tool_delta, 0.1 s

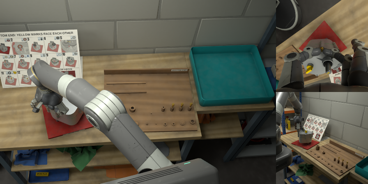R -324 1274 720, 1 100 0, -87 1 48, 4, tips 0 -15 158, 30 100 174, 0 12 160, -30 97 175. Base. Camera 1441, 4 84 54, 100 -4 0

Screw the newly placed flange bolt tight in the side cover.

R500500500499501471505t500497500i500504499m500503500r500501500 B500500500
